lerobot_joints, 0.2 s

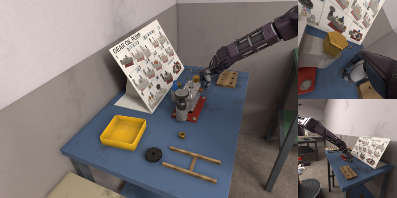R joints 77 62 -115 65 55 -34 75, 532 -500 16, 0 0 -100, 77 -64 0, 3, tips 13 27 104, 13 48 105, 5 37 56, -8 33 50, -18 33 46. Torso joints 741. Base. Camera 374 302 518, 41 -71 -57, -89 -44 -10
{"j1.pos": 77.3, "j2.pos": 61.6, "j3.pos": -115.3, "j4.pos": 65.0, "j5.pos": 55.3, "j6.pos": -33.9, "j7.pos": 75.3, "grip.pos": 4, "thumb_x.pos": 12.5, "thumb_y.pos": 26.8, "thumb_z.pos": 104.0, "index_x.pos": 13.3, "index_y.pos": 47.8, "index_z.pos": 105.4, "middle_x.pos": 5.2, "middle_y.pos": 36.7, "middle_z.pos": 56.3, "ring_x.pos": -7.9, "ring_y.pos": 33.5, "ring_z.pos": 50.2, "little_x.pos": -17.7, "little_y.pos": 33.0, "little_z.pos": 45.7, "t1.pos": 740.7, "forward.pos": 0.0, "left.pos": 0.0, "turn_left.pos": 0.0}

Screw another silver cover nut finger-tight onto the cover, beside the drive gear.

{"j1.pos": 81.4, "j2.pos": 63.9, "j3.pos": -116.0, "j4.pos": 68.9, "j5.pos": 55.9, "j6.pos": -36.9, "j7.pos": 74.1, "grip.pos": 0, "thumb_x.pos": 13.7, "thumb_y.pos": 35.7, "thumb_z.pos": 101.5, "index_x.pos": 14.5, "index_y.pos": 38.8, "index_z.pos": 102.4, "middle_x.pos": 5.2, "middle_y.pos": 36.6, "middle_z.pos": 54.7, "ring_x.pos": -7.9, "ring_y.pos": 34.5, "ring_z.pos": 48.2, "little_x.pos": -17.7, "little_y.pos": 34.0, "little_z.pos": 43.7, "t1.pos": 741.1, "forward.pos": 0.0, "left.pos": 0.0, "turn_left.pos": 0.0}
